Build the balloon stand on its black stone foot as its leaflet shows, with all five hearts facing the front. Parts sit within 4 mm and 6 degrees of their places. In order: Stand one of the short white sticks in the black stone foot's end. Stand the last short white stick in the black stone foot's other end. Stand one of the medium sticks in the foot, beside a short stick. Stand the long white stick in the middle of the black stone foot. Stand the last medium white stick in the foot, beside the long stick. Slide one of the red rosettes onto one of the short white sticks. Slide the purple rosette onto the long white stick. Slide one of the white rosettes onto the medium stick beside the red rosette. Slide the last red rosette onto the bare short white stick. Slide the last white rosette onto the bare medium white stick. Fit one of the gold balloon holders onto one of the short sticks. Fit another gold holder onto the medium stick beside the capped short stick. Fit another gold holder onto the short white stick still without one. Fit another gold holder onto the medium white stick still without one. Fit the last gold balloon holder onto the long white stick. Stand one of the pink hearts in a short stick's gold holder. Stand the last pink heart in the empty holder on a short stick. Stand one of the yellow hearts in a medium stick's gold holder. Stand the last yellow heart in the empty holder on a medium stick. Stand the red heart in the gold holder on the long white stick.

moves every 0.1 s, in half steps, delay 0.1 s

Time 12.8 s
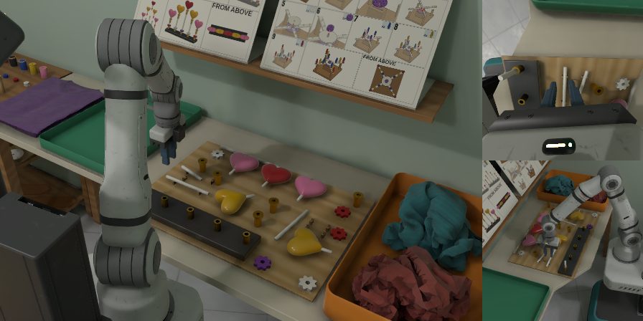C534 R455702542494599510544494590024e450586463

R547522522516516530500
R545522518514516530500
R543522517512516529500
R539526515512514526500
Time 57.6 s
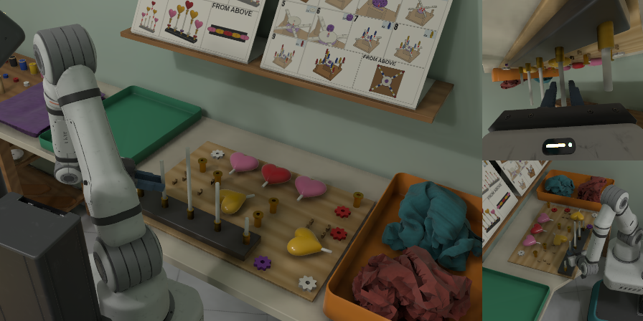C534 R452699511590538521477500597025e420592467

R475488519505502507500
R478490543509502513500
R486490564513502518500
R505490583517504524500
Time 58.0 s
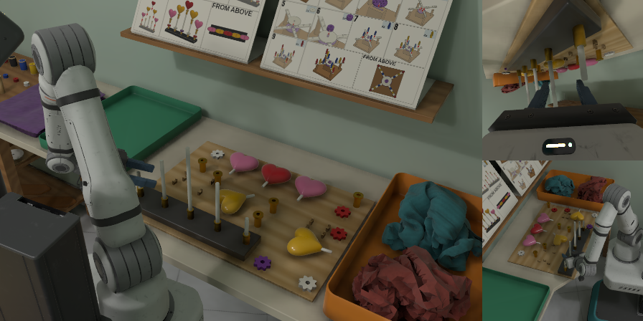C534 R446696517587543522478493597055e421590464

R529492595520504528500
R553492591523502530500
R568494583523500530500
R581498565523500530500
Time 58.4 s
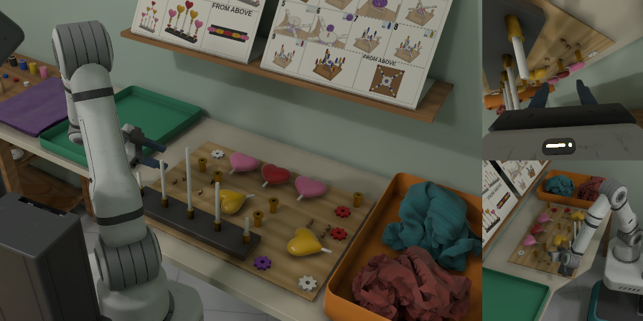C534 R454694536578556528484475595055e429589466

R592502553524500528500
R600506537524500528500
R603508522524500528500
R605512510522500527500
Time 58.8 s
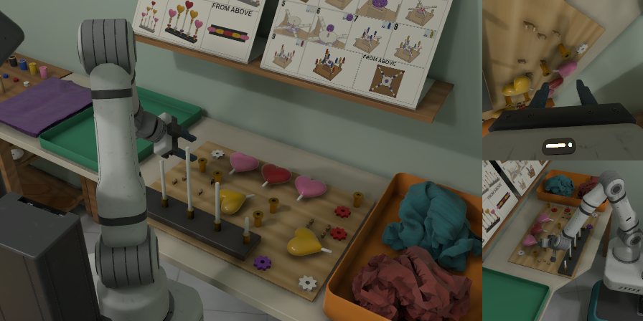C534 R474695547566565538492456590055e441587464

R605512501521500526500
R605516492518502527500
R604516485516504526500
R602516475513506527500
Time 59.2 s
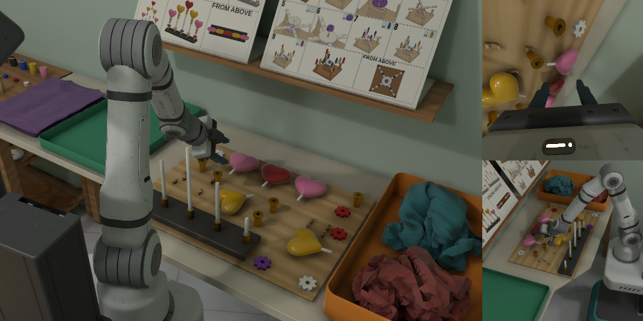C534 R497697547553571547503443582055e452585460

R599516467511506528500
R598516457506508528500
R594516451503510526500
R590518445499512524500
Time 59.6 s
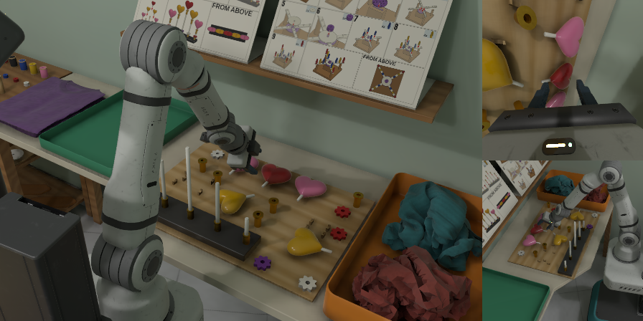C534 R518701539540577549519440578055e463585457

R585522437498514526500
R583522432496514527500
R581522429494514526500
R578522425488514523500
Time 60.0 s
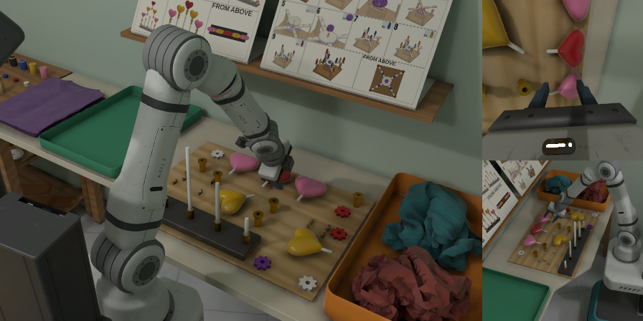C534 R536705525529585544537448577055e473587455

R574520423484516523500
R571516421479516523500
R570514423476518521500
R565512428471518521500
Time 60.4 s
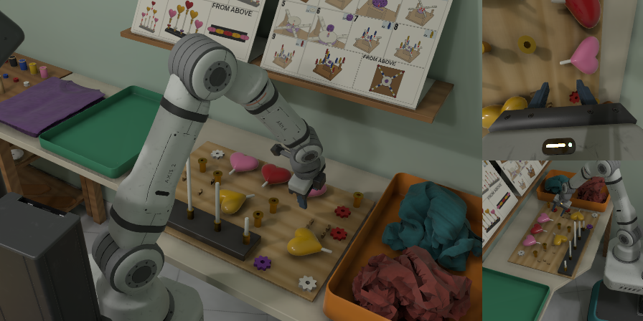C534 R550709511518593533552462577055e484590453

R558508433470516519500
R550508440471514517500
R544510448475514514500
R533518461480510513500
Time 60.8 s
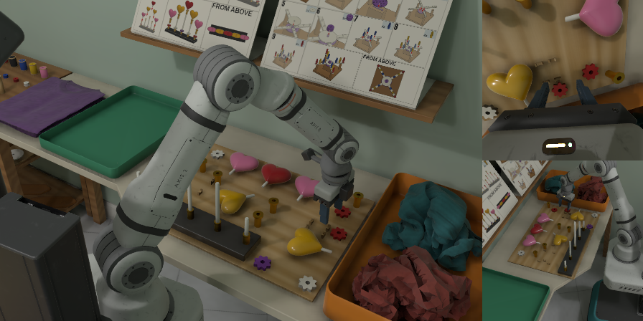C534 R564711494506599509566489574055e494595453

R523524471485506508500
R513516484491504504500
R503506495
hold
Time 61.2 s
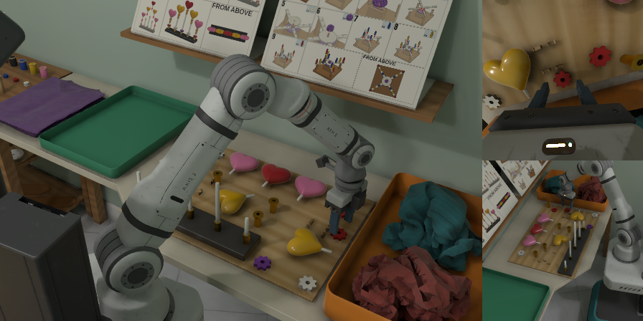C534 R568715489500600500570500571055e502601455

hold
hold
hold
R499512502
R501526503
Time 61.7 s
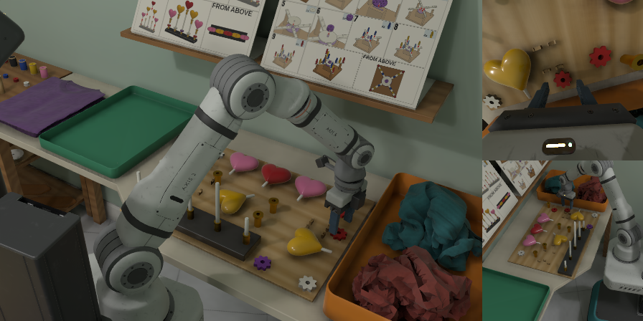C534 R568715489500600500570500571055e501600455

R501532503
R500528500
R498520499
R500512500
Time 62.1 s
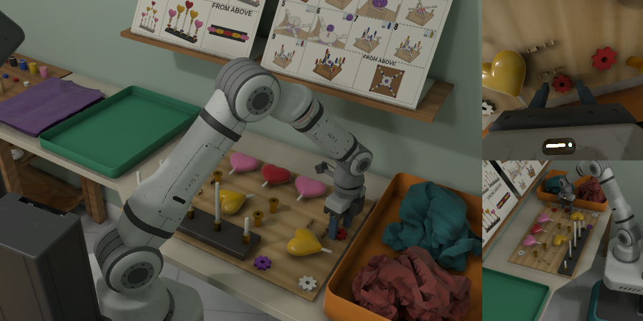C534 R568721489500600500570500571055e504603457

R500506500
hold
hold
hold
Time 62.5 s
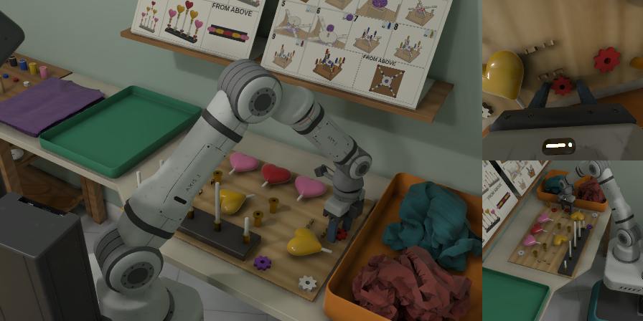C534 R568722489500600500570500571055e505604457

R500500500500500500460
R500500500500500500460
R500500500500500500460
R500500500500500500460
R500500500500500500490
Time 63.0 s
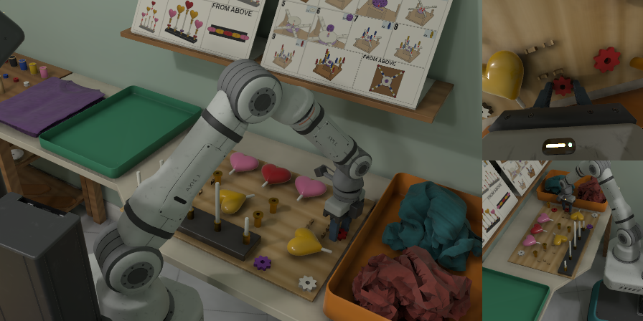C534 R568722489500600500570500571042e505604457

R500500500500500500490
R500500500500500500490
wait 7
R498482499
R495464497
R476454495500498500500
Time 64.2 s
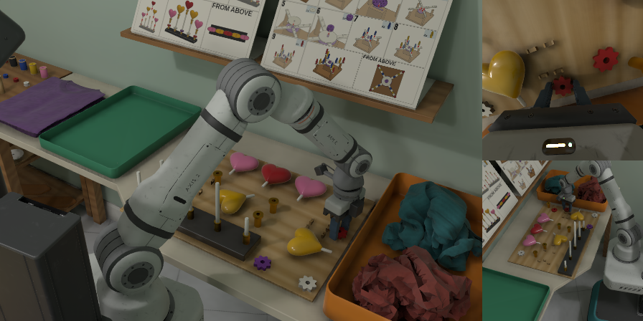C534 R568720489500600500570500571041e504603457

R453454490500494500500
R431452486498492499500
R417450483497492501500
R407452480499490502500
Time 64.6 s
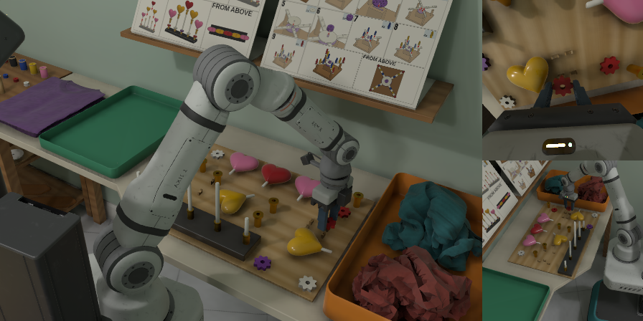C534 R557710487501600500567500574041e494595453

R403456478499490502500
R403458476499490502500
R403460478499490502500
R403460478499490502500
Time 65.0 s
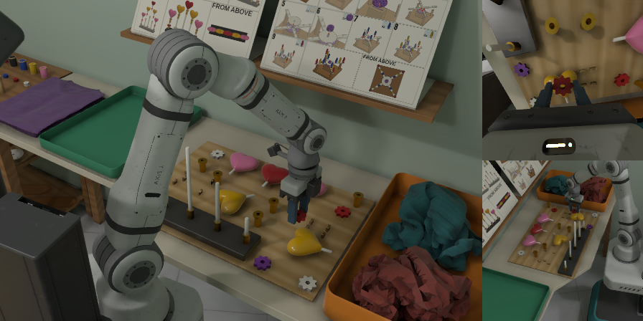C534 R536701482501600499561500579041e476586445

R402462478499490502500
R409468477502490501500
R419476479502492501500
R434490485501494503500
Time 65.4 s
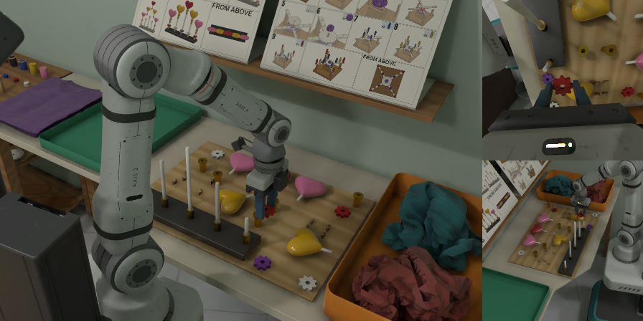C534 R517694478501600500555499583041e458580435

R449504490499494502500
R473508496
hold
R500500500
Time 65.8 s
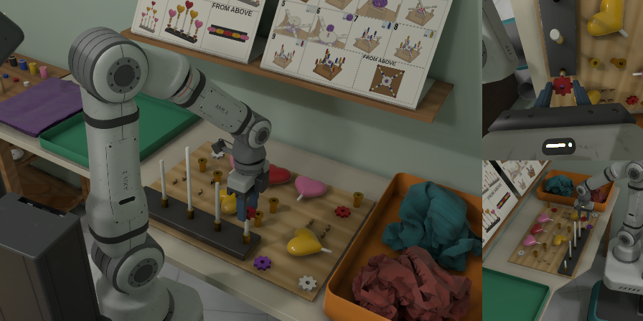C534 R508694476501600500553500585041e450579429

hold
hold
R499504502
R499508502502500501500
R499510502
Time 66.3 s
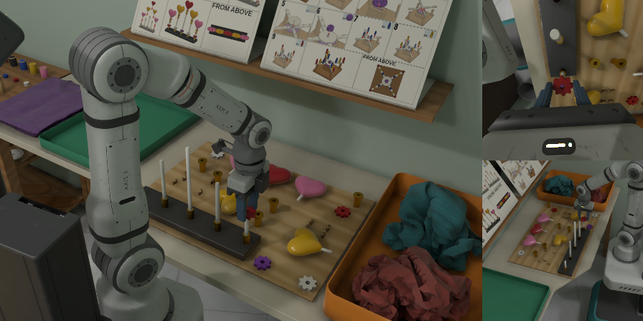C534 R508694476500600500553500585041e450579429

R500510500
R500512500
R500512500
R500512500
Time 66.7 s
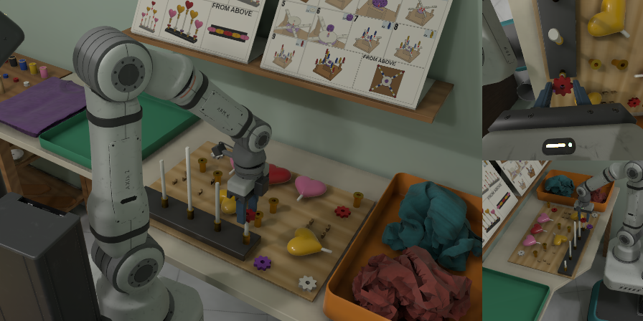C534 R508696476500600500553500585041e451579430

R500510500
R500510500
R500508500
hold
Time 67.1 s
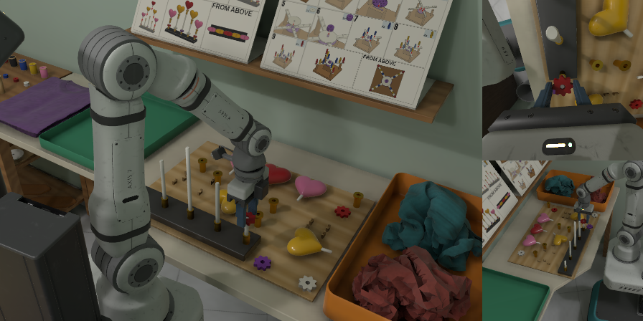C534 R508699476500600500553500585041e453580431

R500504500
hold
hold
hold
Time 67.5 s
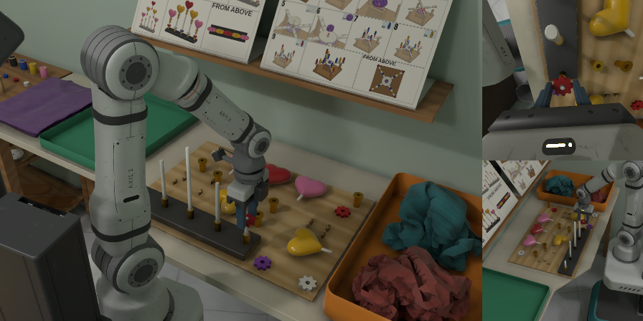C534 R508700476500600500553500585041e453580432

R500516500
R500534500
R500538500
R501532498
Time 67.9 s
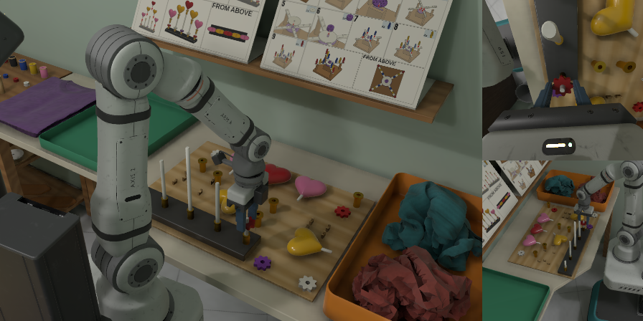C534 R508703476500600500553500585041e456580434

R501526498
R500520500
R500512500
hold
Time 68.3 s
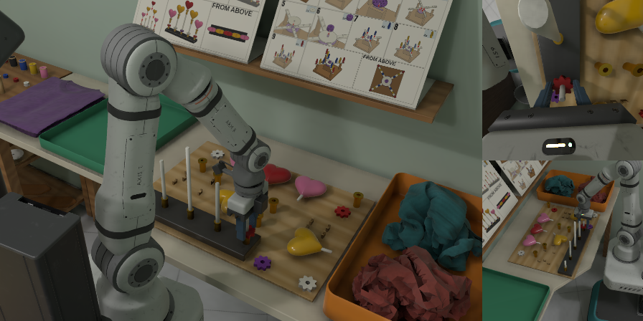C534 R508709476500600500553500585041e460581437

R500500500
hold
R500500500500500500514
hold
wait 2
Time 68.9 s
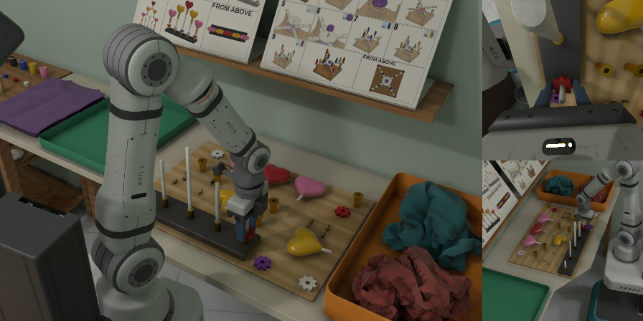C534 R508710476500600501553500585043e460581438

hold
hold
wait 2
R500482500
R501468498503500504500
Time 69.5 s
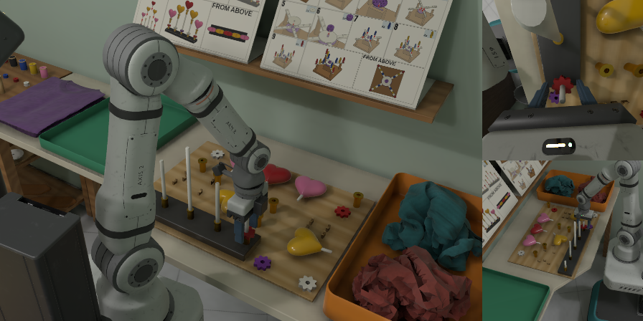C534 R508710476500600501553500585055e460581438

R504472493505500512500
R510488489508502520500
R513500488513502527500
R513502484518500531500
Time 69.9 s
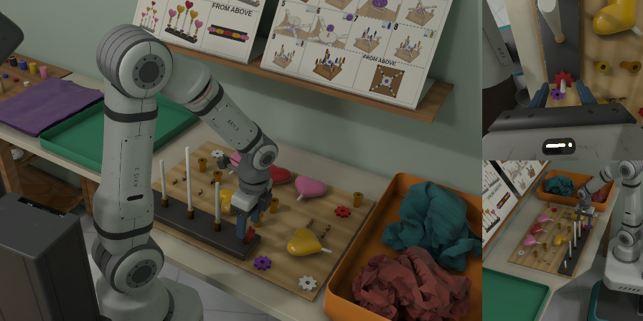C534 R509705475492600504553501585055e459580435

R513504482520500532500
R515508483520500532500
R513510482520500532500
R513510482520500532500
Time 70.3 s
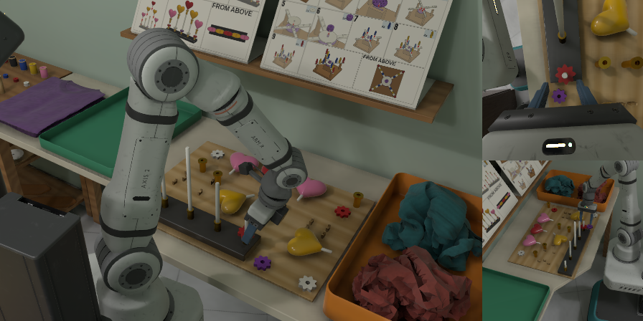C534 R511706471469594518553501585055e471583437

R512510481520500532500
R512512481521500530500
R510514480520500528500
R509514482519500525500
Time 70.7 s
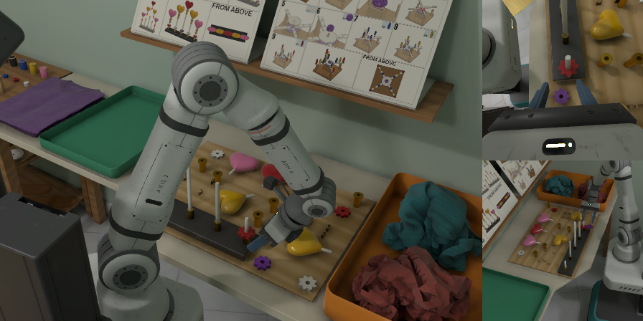C534 R514709467449580531552501585055e488589436

R507520486514500521500
R505522489510500516500
R503516495506500510500
hold
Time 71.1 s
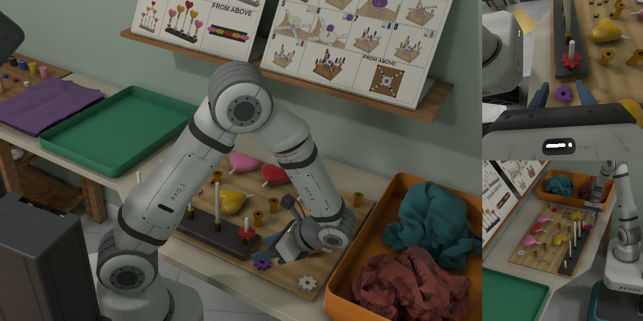C534 R516713464437567539552499585055e501596434

hold
hold
hold
R500512500
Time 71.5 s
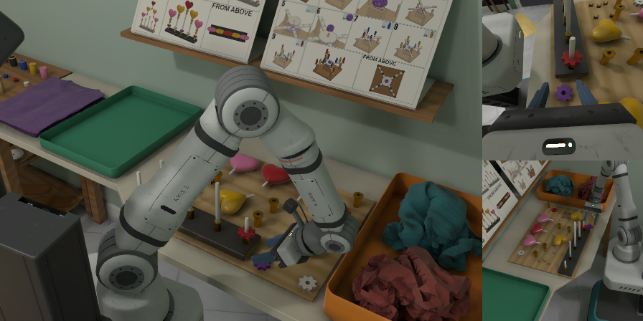C534 R516713464436566540553499585055e503597434

R500524500
R500530500
R500528500
R500520500
